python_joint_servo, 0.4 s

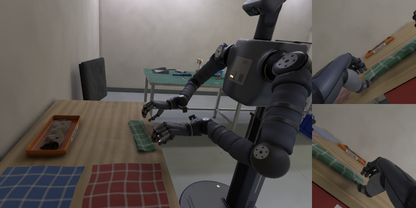R joints 13 47 -57 119 -43 -49 86, 499 -148 840, 64 11 -76, 75 13 64, 27, tips 15 26 124, 21 67 125, 4 68 125, -12 68 122, -28 70 109. L joints 38 36 -91 117 -40 -81 96, 484 79 840, 64 -3 -77, -77 3 -64, 26, tips 15 -27 124, 21 -68 125, 4 -68 125, -12 -68 121, -27 -70 109. Torso joints 699. Base. Camera 650 769 1279, -19 -91 -36, -98 17 9
right.servo_j([0.218, 0.822, -0.996, 2.073, -0.753, -0.854, 1.510])
right.gripper.move(0.027)
right.move_thumb(0.015, 0.026, 0.124)
right.move_index(0.021, 0.067, 0.125)
right.move_middle(0.004, 0.068, 0.125)
right.move_ring(-0.012, 0.068, 0.122)
right.move_little(-0.028, 0.070, 0.109)
left.servo_j([0.655, 0.636, -1.580, 2.043, -0.704, -1.410, 1.676])
left.gripper.move(0.026)
left.move_thumb(0.015, -0.027, 0.124)
left.move_index(0.021, -0.068, 0.125)
left.move_middle(0.004, -0.068, 0.125)
left.move_ring(-0.012, -0.068, 0.121)
left.move_little(-0.027, -0.070, 0.109)
torso.move(0.699)
base.move(0.000, 0.000, 0.000)

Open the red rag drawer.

right.servo_j([0.197, 0.847, -0.992, 2.114, -0.756, -0.870, 1.509])
right.move_thumb(0.015, 0.025, 0.124)
right.move_ring(-0.012, 0.068, 0.121)
right.move_little(-0.028, 0.069, 0.110)
left.servo_j([0.659, 0.649, -1.601, 2.084, -0.710, -1.443, 1.671])
left.move_thumb(0.015, -0.026, 0.124)
left.move_middle(0.004, -0.068, 0.126)
